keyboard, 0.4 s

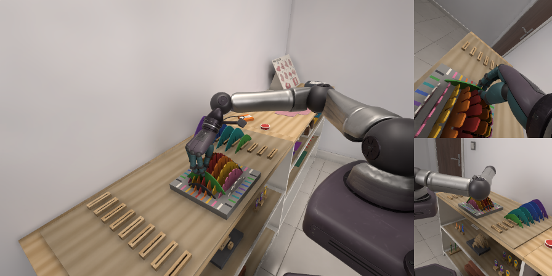R -37 421 549, -7 99 -9, -63 -11 -77, 0, tips 15 40 124, 24 52 125, 6 53 125, -10 43 56, -22 42 51. Base. Camera 524, -2 48 88, 100 5 0

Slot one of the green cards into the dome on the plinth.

> r12 z5 thumb -3 -20 6 index 3 12 3 middle 0 10 3
